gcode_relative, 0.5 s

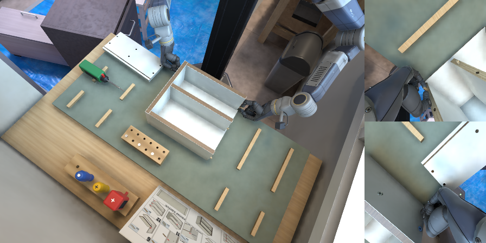R 358 -39 71, 3 87 -50, 14 -50 -86, 0, tips 21 44 80, 17 47 124, 6 43 74, -10 40 67, -22 39 60. L 361 257 62, -2 -97 -26, -16 -25 95, 2, tips 17 -33 106, 19 -54 108, 7 -45 63, -10 -43 56, -22 -42 51. Base. Camera 830 186 840, -34 -12 -93, -51 86 7

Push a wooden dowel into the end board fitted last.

T1 G91 G1 X-1.0 Y-5.3 Z0.0
T1 M100 (index) -0.7 1.9 0.3
T2 G91 G1 X-0.4 Y1.8 Z0.2 A0.0 B0.0 C0.0 S8.6
T2 M100 (thumb) -0.1 0.4 -0.8
T2 M100 (index) -1.4 -10.7 -0.9
T2 M100 (middle) 0.1 1.4 5.7
T2 M100 (ring) 0.2 1.6 6.7
T2 M100 (little) 0.5 0.9 5.8
